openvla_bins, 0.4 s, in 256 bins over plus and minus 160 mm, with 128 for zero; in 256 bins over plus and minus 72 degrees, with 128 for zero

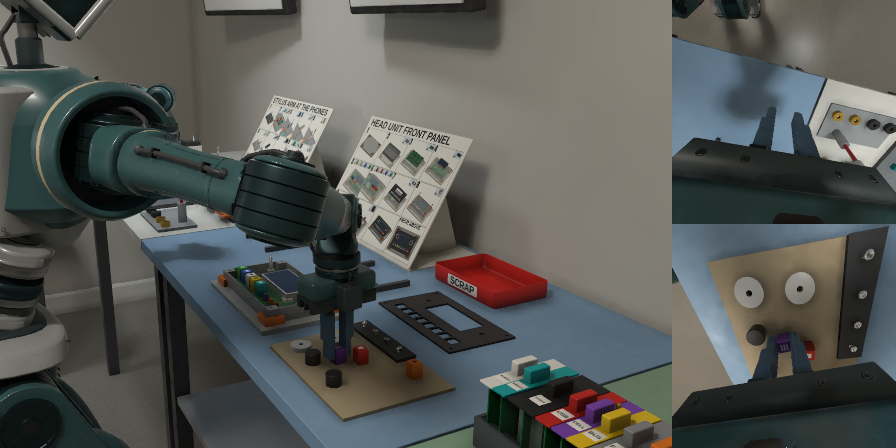R 2 188 1092, 0 96 27, 85 -14 51, 17. L -383 -75 1641, 0 96 27, -47 -24 85, 23. Base. Camera 507, 0 -96 -27

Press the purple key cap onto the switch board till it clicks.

128 119 126 128 128 128 0 128 128 128 128 128 128 54 128 128 128
